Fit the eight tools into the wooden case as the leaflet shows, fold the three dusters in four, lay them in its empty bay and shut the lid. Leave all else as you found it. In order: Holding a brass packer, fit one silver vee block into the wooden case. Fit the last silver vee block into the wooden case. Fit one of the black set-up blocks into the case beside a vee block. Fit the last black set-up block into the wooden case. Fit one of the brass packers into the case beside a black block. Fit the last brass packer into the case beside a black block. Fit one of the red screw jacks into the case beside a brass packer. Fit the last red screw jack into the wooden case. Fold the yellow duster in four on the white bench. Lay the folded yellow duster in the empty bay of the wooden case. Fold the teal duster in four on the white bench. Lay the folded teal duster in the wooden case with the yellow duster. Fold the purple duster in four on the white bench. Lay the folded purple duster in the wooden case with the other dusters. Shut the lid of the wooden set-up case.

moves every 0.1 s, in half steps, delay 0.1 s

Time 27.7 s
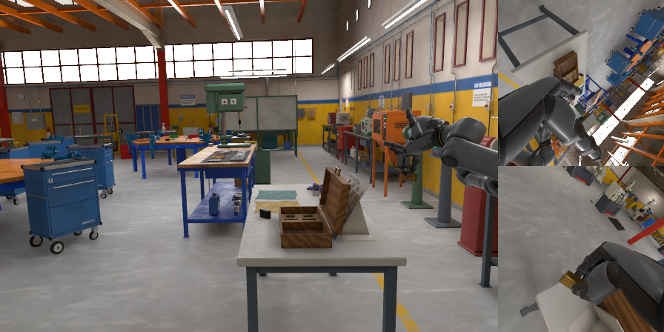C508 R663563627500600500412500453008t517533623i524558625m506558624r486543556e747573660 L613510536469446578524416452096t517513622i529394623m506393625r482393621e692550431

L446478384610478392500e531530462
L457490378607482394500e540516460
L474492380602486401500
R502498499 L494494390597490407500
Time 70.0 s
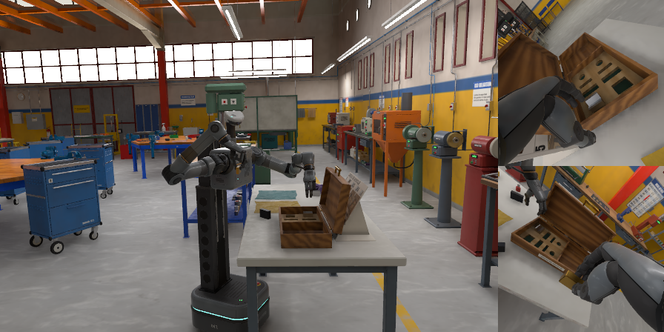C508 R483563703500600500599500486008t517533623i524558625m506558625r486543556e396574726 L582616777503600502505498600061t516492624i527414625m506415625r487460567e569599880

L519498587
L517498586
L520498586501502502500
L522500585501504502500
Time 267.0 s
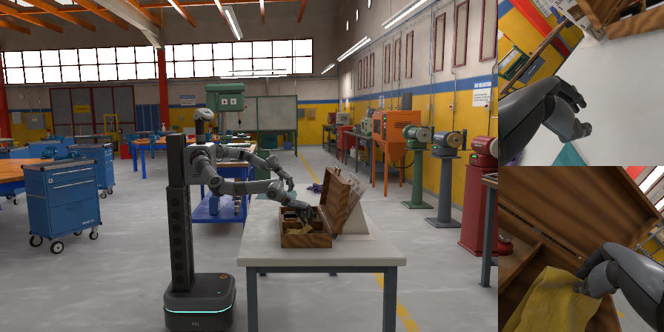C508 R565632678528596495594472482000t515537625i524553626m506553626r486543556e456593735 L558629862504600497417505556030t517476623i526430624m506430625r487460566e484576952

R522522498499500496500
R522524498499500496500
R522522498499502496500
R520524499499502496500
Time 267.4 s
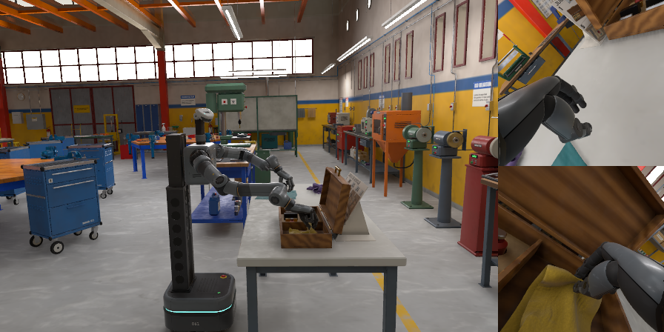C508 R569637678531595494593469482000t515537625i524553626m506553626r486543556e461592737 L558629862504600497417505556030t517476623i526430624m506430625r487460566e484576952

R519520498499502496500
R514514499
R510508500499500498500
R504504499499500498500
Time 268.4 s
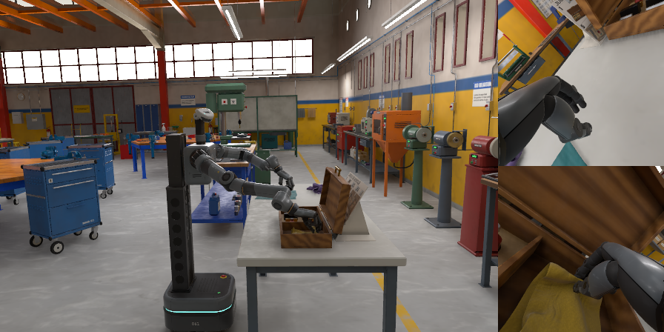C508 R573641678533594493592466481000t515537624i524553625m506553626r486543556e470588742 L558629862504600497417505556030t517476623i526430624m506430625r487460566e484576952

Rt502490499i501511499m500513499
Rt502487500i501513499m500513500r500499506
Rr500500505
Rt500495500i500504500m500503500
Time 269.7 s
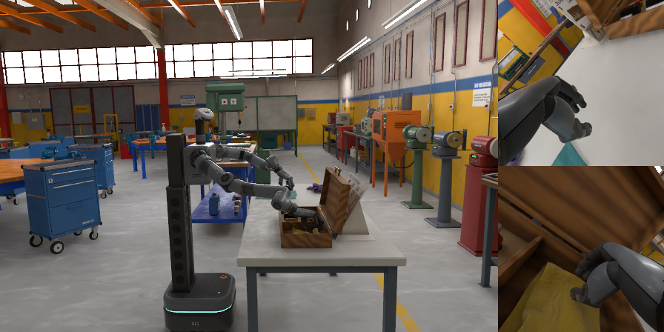C508 R573641678533594493592466481024t517526623i525567625m506568624r487540567e468589741 L558629862504600497417505556030t517476623i526430624m506430625r487460566e484576952

R496482501m500502500
R493472501
R491466502
R491462502
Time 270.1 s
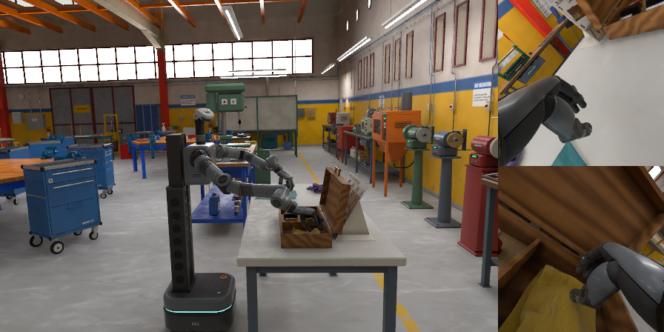C508 R571636678533594493592466481030t517523623i526570625m506570624r487540567e463592738 L558629862504600497417505556030t517476623i526430624m506430625r487460566e484576952

R491460502
R486458508501498502500
R479458519502498503500
R468458533501496504500
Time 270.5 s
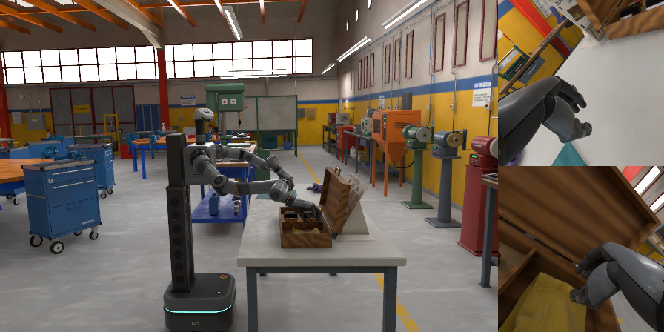C508 R570629679533594493592466482030t517523623i526570625m506570624r487540567e458592736 L558629862504600497417505556030t517476623i526430624m506430625r487460566e484576952

R459460551501494507500
R451460560502494512500
R445460569503492513500e430496474
R443460573503492513500
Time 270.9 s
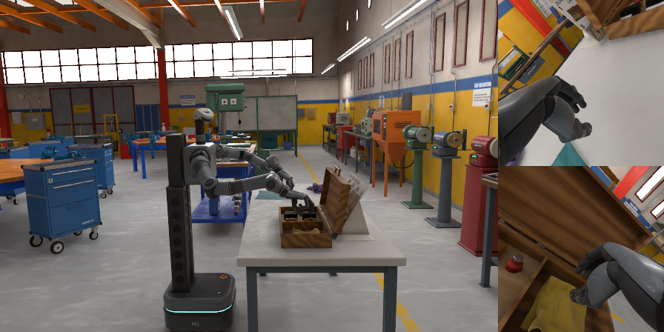C508 R561620688528596494594471484030t517523623i526570625m506570624r487540567e445595731 L558629862504600497417505556030t517476623i526430624m506430625r487460566e484576952

R443462573503492513500
R442460572503492513500
R444460570503492513500
R443464573503492513500
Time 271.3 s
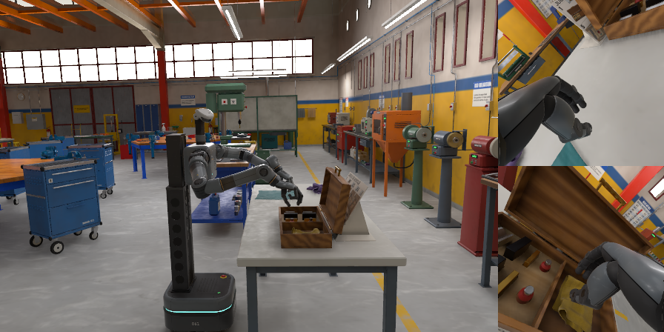C508 R547610706519598497598481489030t517523623i526570625m506570624r487540567e429592726 L558629862504600497417505556030t517476623i526430624m506430625r487460566e484576952

R446468576503492513500
R448474582502492512500
R452482587502492512500
R454492593502494509500
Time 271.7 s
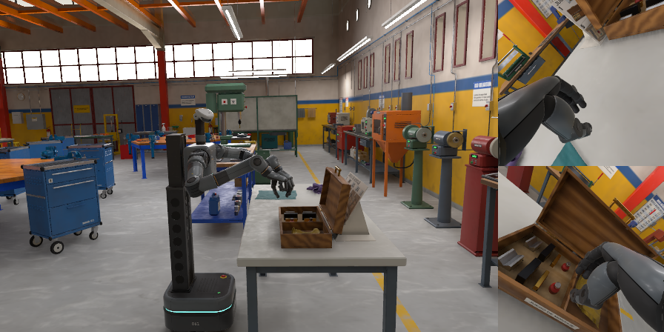C508 R536604723511599498599489495030t517523623i526570625m506570624r487540567e422591725 L558629862504600497417505556030t517476623i526430624m506430625r487460566e484576952

R458498598502494506500
R457500600502494506500
R457500600501492507500
R457500600501492507500
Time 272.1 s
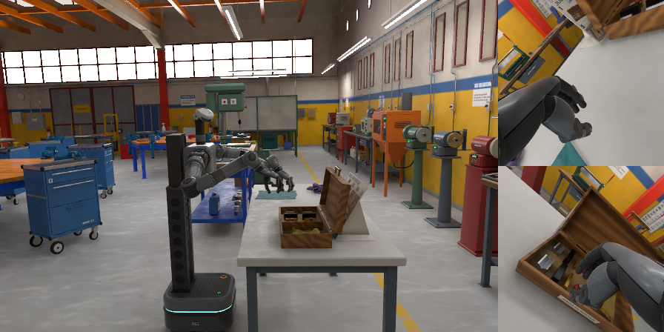C508 R527603741507600499600493498030t517523623i526570625m506570624r487540567e419592725 L558629862504600497417505556030t517476623i526430624m506430625r487460566e484576952

R460500598501494504500
R463502588501494504500
R468500566e495470491
R479498532500500503500e472390471
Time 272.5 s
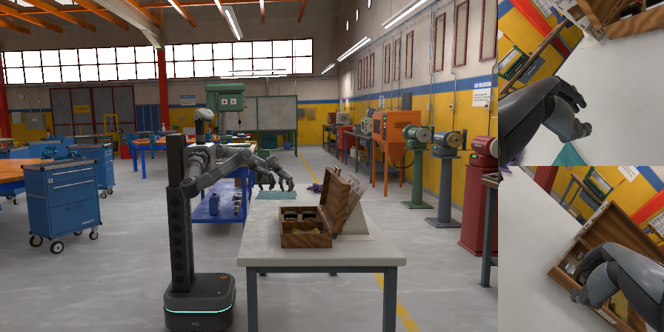C508 R519603762504600499600496503030t517523623i526570625m506570624r487540567e418592725 L558629862504600497417505556030t517476623i526430624m506430625r487460566e484576952

R489500519501500502500e462318469
R492502519e471326490
R494502525502496503500e491374505
R498500517e502436506 L501500502
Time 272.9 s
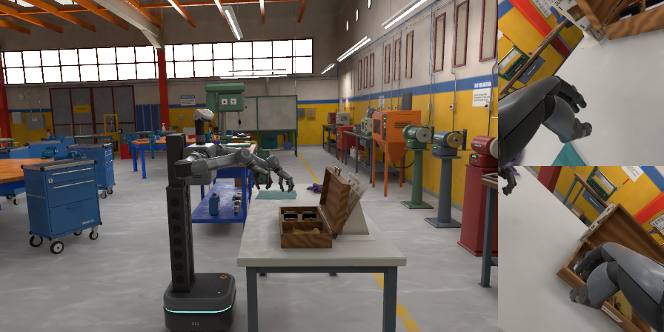C508 R515603768502600500600498503030t517523623i526570625m506570624r487540567e411557721 L558628862504600497417505556030t517476623i526430624m506430625r487460566e484576952

R502502506e504484502
hold
hold
hold
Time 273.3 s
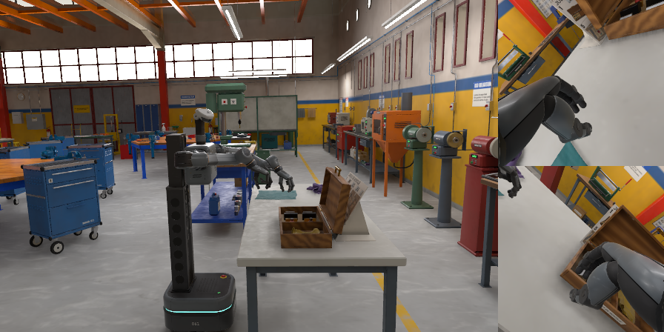C508 R515603770501600500600499504030t517523623i526570625m506570624r487540567e412555722 L559629862504600497417505556030t517476623i526430624m506430625r487460566e484576952

hold
R500494500e496494498 L500494500
R500482500e497480500 L500482500e500480500
R500466500e498468501 L500464500e500466500
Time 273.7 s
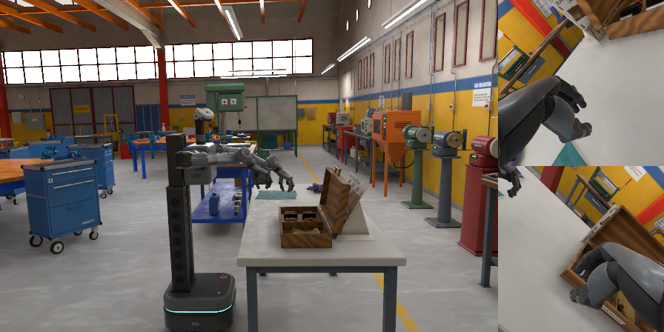C508 R515603770501600500600499504030t517523623i526570625m506570624r487540567e412554722 L558628862504600497417505556030t517476623i526430624m506430625r487460566e484575952

R498454501e500468500 L498454501e500462500
R498454501e499466498 L498454501e500460500
R500460500e499462498 L500460500e500460500
R499464498e498458501 L500462500e502460499
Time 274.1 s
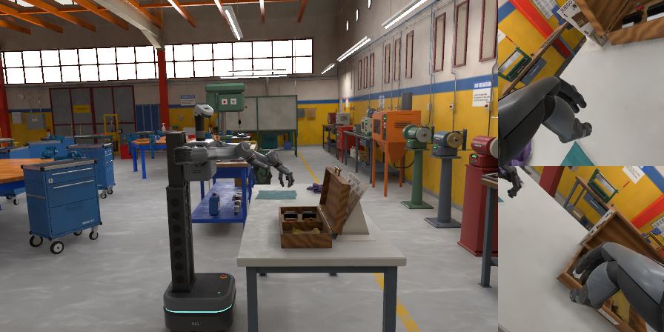C508 R515594770502600500600498504030t517523623i526570625m506570624r487540567e412547722 L558619862504600497417505556030t517476623i526430624m506430625r487460566e484568952

R500464500e498462501 L500466500e499464498
R500470500e500462500 L500470500e499466498
R500482500e500468500 L500482500e500476497
hold
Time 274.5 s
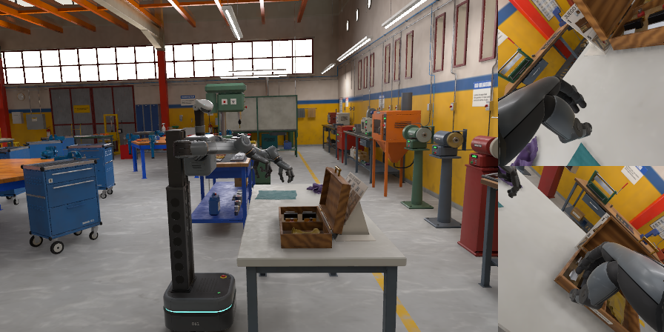C508 R515586770502600500600498504030t517523623i526570625m506570624r487540567e412539722 L558612862504600497417505556030t517476623i526430624m506430625r487460566e484559952

R500500500
hold
hold
hold
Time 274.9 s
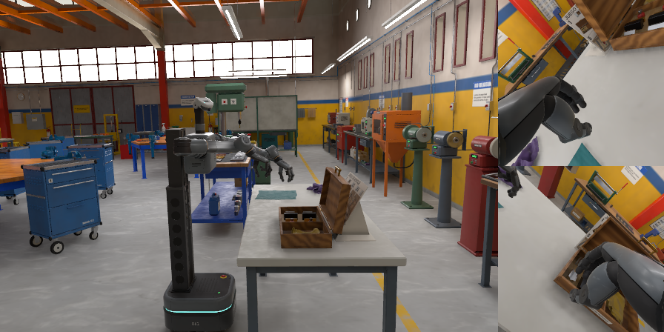C508 R515586770501600500600499504030t517523623i526570625m506570624r487540567e412537722 L558611862504600497417505556030t517476623i526430624m506430625r487460566e484558952

B500500503
B500500510
B500500521
Re500484503 L500500503 B500500532
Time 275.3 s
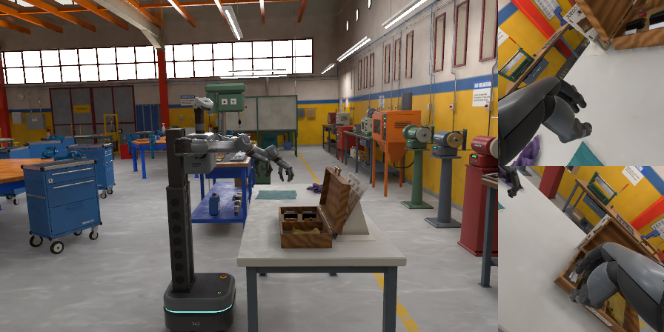C508 R516586771501600500600499506030t517523623i526570625m506570624r487540567e413537722 L558611864504600497416505554030t517476623i526430624m506430625r487460566e483558952

R501498504 L501500504500498500500 B500500542
B500500549
L500500503 B500500556
R501500502 B500500563
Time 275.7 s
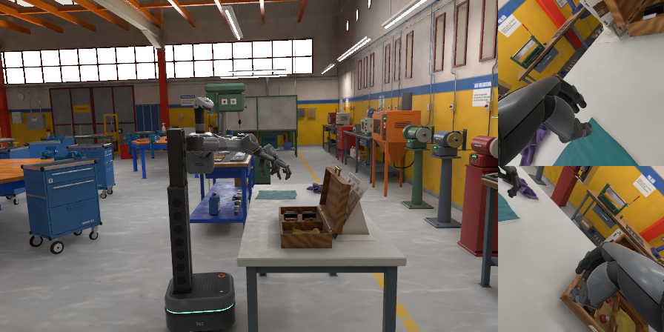C508 R526586786501600500598499519030t517523623i526570625m506570624r487540567e428535724 L555611884505600498409505542030t517476623i526430624m506430625r487460566e471558961

B500500569
L498500501 B500500575
B500500578
B500500581
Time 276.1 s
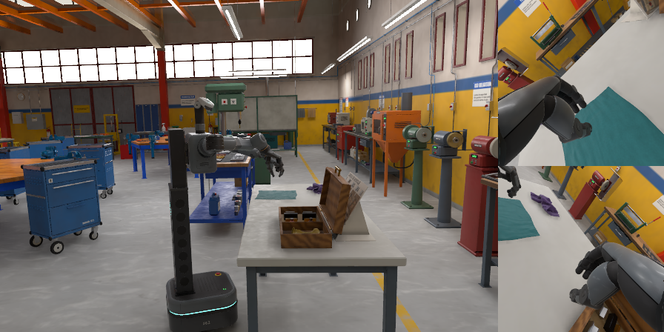C508 R536586813501600501592499539030t517523623i526570625m506570624r487540567e453534730 L545611914505600499403505523030t517476623i526430624m506430625r487460566e448558971

L498498501 B500500583
B500500583
B500500582
R498500501 B500500580
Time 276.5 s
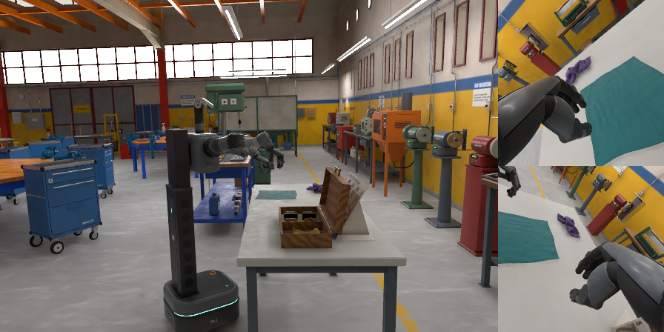C508 R541586845501600501580499560030t517523623i526570625m506570624r487540567e480534745 L525611946505600500400505498030t517476623i526430624m506430625r487460566e417558978

B500500577
B500500572
B500500566
L500500497 B500500559
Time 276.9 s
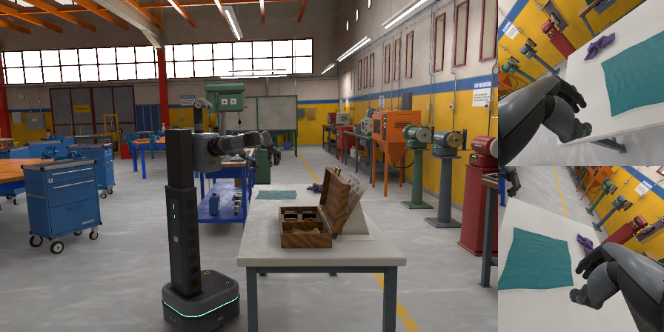C508 R539586876501600501565499576030t517523623i526570625m506570624r487540567e502534765 L500611970505600501403505476030t517476623i526430624m506430625r487460566e387558977

R500500497 B500500552
L502500499 B500500544
B500500535
L502498499 B500500525
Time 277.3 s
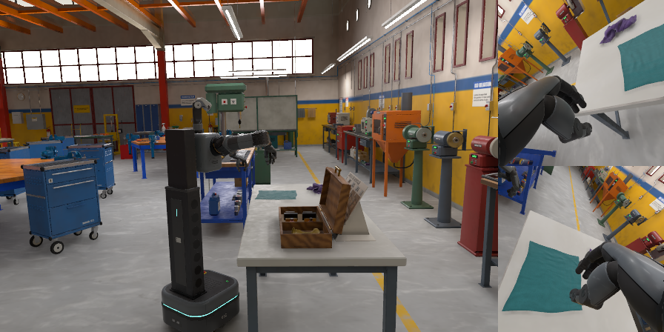C508 R533586895501600501553499585030t517523623i526570625m506570624r487540567e514534781 L481611982505600502408505462030t517476623i526430624m506430625r487460566e367558972

R502500499 B500500516
R502500496e501520494 L503500498
L503500498 B503500494
B507500481
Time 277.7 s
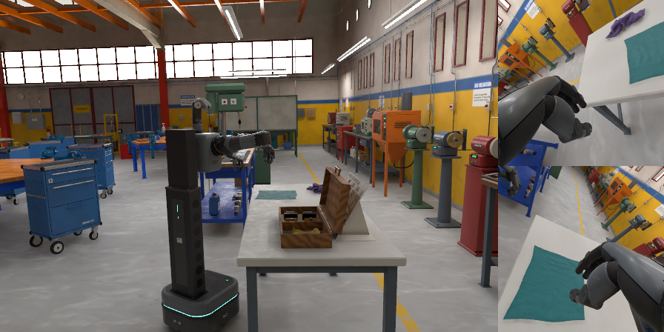C508 R532586900501600501549498587030t517523623i526570625m506570624r487540567e518536787 L476611985505600502409505458030t517476623i526430624m506430625r487460566e361558970

B512500467
R503500500e495480497 L504502502500502500500 B517499455
R504500499e494478499 L504502499 B521499444
Re498492497 B525498436
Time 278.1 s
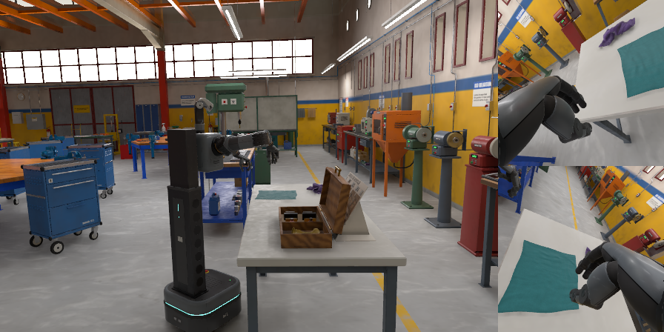C508 R540585891501600501558499581030t517523623i526570625m506570624r487540567e515535781 L494611982505600502405506469030t517476623i526430624m506430625r487460566e374558977

L503500498 B527498430
B529498426
R500502497 B530498424
R500500497 B530498424
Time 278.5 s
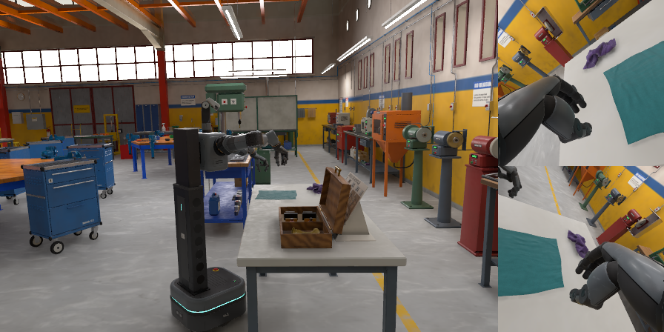C508 R554586870501600501574499567030t517523623i526570625m506570624r487540567e506534769 L528611969505600501401505489030t517476623i526430624m506430625r487460566e408558989

B529498425
B527498430
B525498438
B522499447
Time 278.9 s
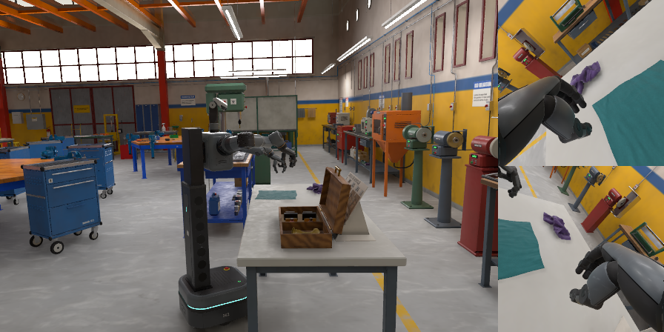C508 R563586847501600501587499549030t517523623i526570625m506570624r487540567e493535758 L559611948505600499401505511030t517476623i526430624m506430625r487460566e448558995

B517499457
R498500504 L497500502 B512499468
B508499480
B503499493
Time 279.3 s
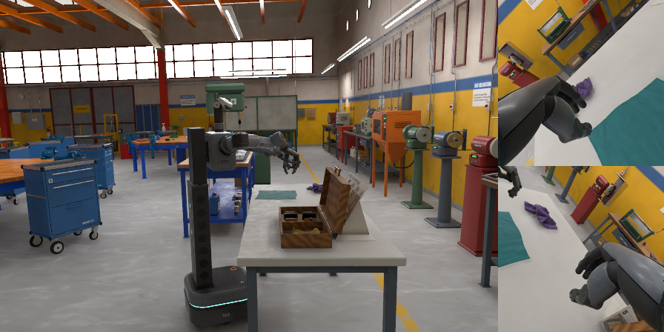C508 R566586833501600501592499539030t517523623i526570625m506570624r487540567e485534753 L575611935505600499403505523030t517476623i526430624m506430625r487460566e472558994

R498498501e502520496 L497498502
hold
hold
hold
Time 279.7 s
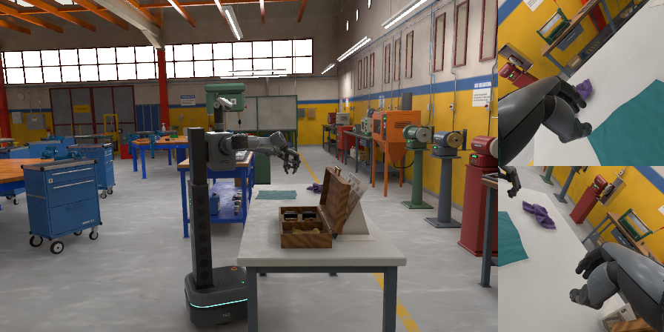C508 R566586833502600501592498538030t517523623i526570625m506570624r487540567e485537753 L574611935505600499403505524030t517476623i526430624m506430625r487460566e474558994

hold
hold
L498500501
hold
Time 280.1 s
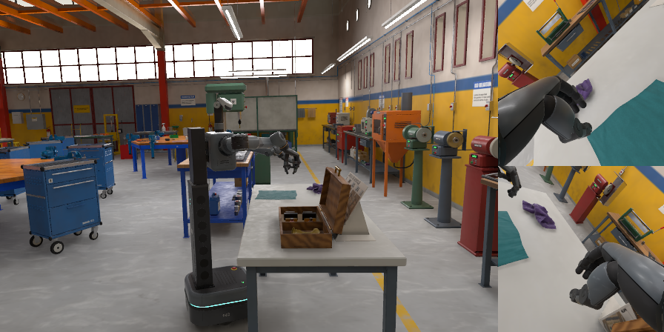C508 R566586833501600501592499538030t517523623i526570625m506570624r487540567e485537753 L575611935505600499403505524030t517476623i526430624m506430625r487460566e474558994

hold
B500500500
R502502496500502500500
R504504489500504500500
R508508481500508500500e496524495
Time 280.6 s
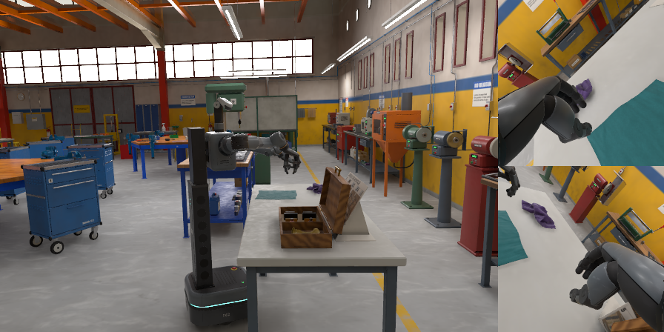C508 R566586832501600500593499537030t517523623i526570625m506570624r487540567e485537752 L575611935505600499403505524030t517476623i526430624m506430625r487460566e474558994

R512516473500512500500e495542494
R515522468502514499500e491548495
R515530468502518499500e493560495
R513538474501518502500e497574500
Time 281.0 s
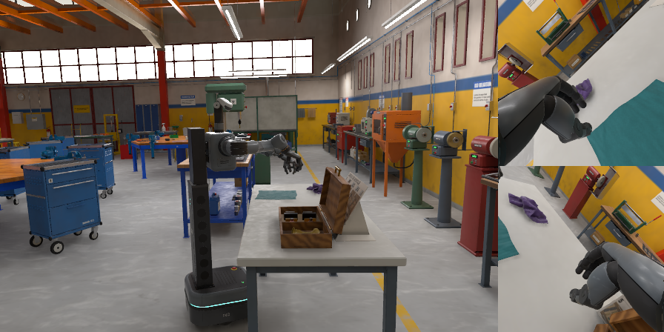C508 R569590826502600501596498529030t517523623i526570625m506570624r487540567e483544751 L575611935505600499403505524030t517476623i526430624m506430625r487460566e474559994

R512546486502516503500e506582508
R508554504502514503500e512588516
R506558523502512503500e523592525
R502556547502508506500e533596535
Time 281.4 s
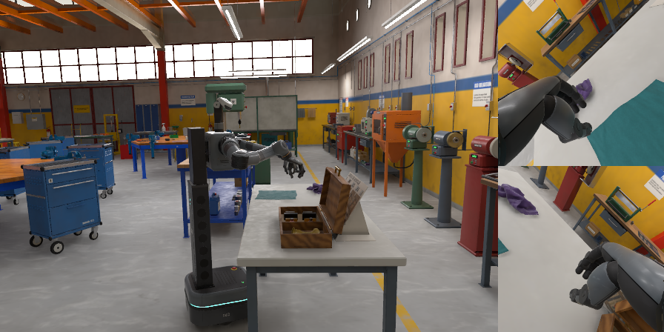C508 R570601825499600503599500517030t517523623i526570625m506570624r487540567e484561753 L575611935505600499403505524030t517476623i526430624m506430625r487460566e474558994

R496552569502502506500e542592546
R491546589502498503500e546584555
R486536601501494502500e550576563
R479526609500490500500e552566569
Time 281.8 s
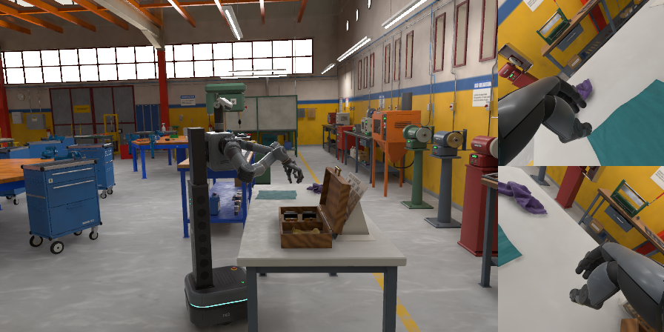C508 R569612844496600504599503517030t517523623i526570625m506570624r487540567e496585766 L575611935505600499403505524030t517476623i526430624m506430625r487460566e474558994

R475514610498488497500e550554570
R472506606496486495500e549542568
R469500596498486494500e543532563
R471496582499488496500
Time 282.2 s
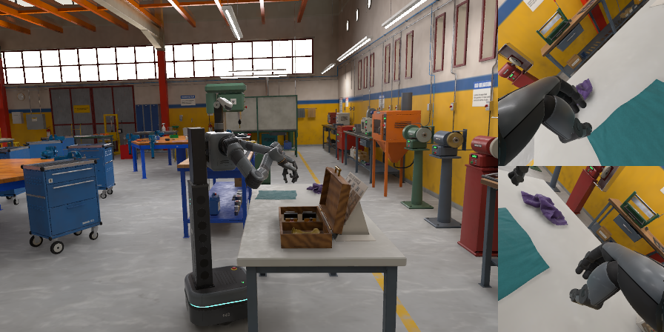C508 R564614865498600501597502525030t517523623i526570625m506570624r487540567e504593777 L575611935505600499403505524030t517476623i526430624m506430625r487460566e474558994

R476494563499490496500
R481494543499494496500
R489496524500496497500
hold
